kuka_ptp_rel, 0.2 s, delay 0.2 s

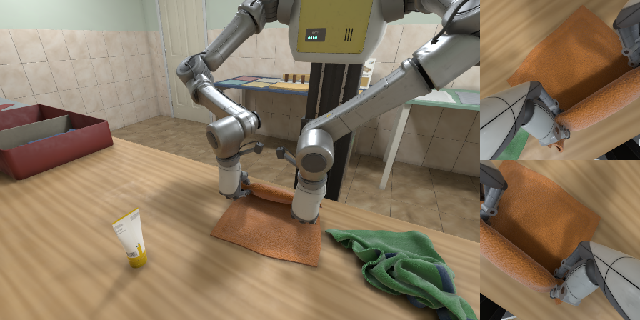R joints 44 33 -71 91 65 -83 63, 480 -120 38, -77 -2 -64, 64 2 -77, 8, tips 15 30 136, 25 53 135, 2 54 135, -12 50 129. L joints 73 29 -112 91 89 -50 77, 475 75 37, -77 -2 -64, -64 -1 77, 6, tips 15 -29 136, 25 -50 134, 8 -52 135, -12 -51 130. Torso joints 874. Base. Camera 1045 192 473, -77 -45 -45, -50 86 -1

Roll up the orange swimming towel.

R: PTP_REL {A1 0.14, A2 0.17, A3 0.16, A4 0.31, A5 0.17, A6 -0.26, A7 0.10}
R: GRIP(34.7)
R: SET_thumb({thumb_x -1.0, thumb_y -10.6, thumb_z 0.7})
R: SET_index({index_x -0.2, index_y 11.2, index_z -1.5})
R: SET_middle({middle_x 0.7, middle_y 8.9, middle_z -1.1})
R: SET_ring({ring_x 0.0, ring_y 6.3, ring_z -0.5})
L: PTP_REL {A1 0.21, A2 0.18, A3 0.12, A4 0.27, A5 0.10, A6 -0.16, A7 0.04}
L: GRIP(33.1)
L: SET_thumb({thumb_x -1.3, thumb_y 9.9, thumb_z 1.2})
L: SET_index({index_x -1.4, index_y -10.2, index_z -1.3})
L: SET_middle({middle_x -0.3, middle_y -8.7, middle_z -1.0})
L: SET_ring({ring_x 1.0, ring_y -7.5, ring_z -1.2})
